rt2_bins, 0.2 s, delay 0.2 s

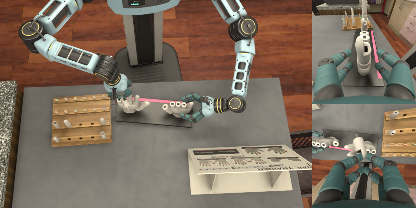R 463 -151 227, 0 16 -99, -15 -98 -15, 1, tips 18 -7 130, 19 11 131, -19 5 130, -19 -4 130. L 518 95 85, -22 -89 -41, -97 24 0, 54, tips 19 35 131, 19 -35 131, -19 -35 131, -19 35 131. Base. Camera 994 -103 1445, -35 6 -93, 16 99 0

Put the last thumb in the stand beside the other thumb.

0 129 142 128 110 131 167 255 129 128 129 128 128 127 128 128 128 128 128 128 128 128 128 128 128 128 130 128 128 128 128 128 128 128 128 128 128 128 128 128 128 128
